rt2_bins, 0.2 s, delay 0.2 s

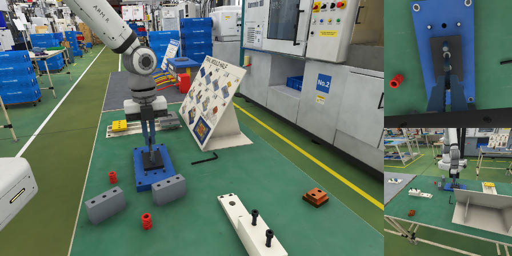R 449 297 101, 1 0 -100, 96 28 1, 6. Base. Camera 598 -315 405, -4 91 -40, 100 2 -4

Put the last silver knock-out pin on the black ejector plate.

0 128 128 128 128 128 128 254 128 128 128
